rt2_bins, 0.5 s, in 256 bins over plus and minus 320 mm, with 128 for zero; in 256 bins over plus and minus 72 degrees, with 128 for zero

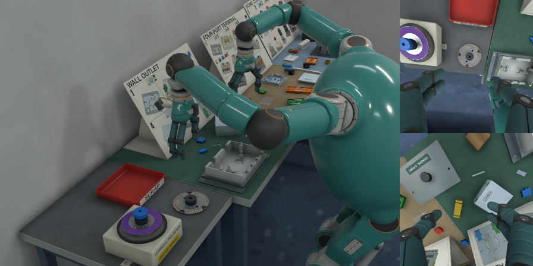R 433 -119 133, 0 0 -100, 51 86 0, 84, tips 0 -55 146, 12 46 146, -12 46 146. L 404 425 222, 0 -1 -100, 0 -100 1, 86, tips 0 55 146, 12 -48 147, -12 -48 147. Base. Camera -175 1494 955, 39 -78 -50, -91 -42 -5

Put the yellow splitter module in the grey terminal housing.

0 136 109 100 128 128 105 154 128 133 128 128 123 128 128 123 128 136 147 128 128 128 128 152 128 123 128 128 134 128 128 134 128 128 128 128
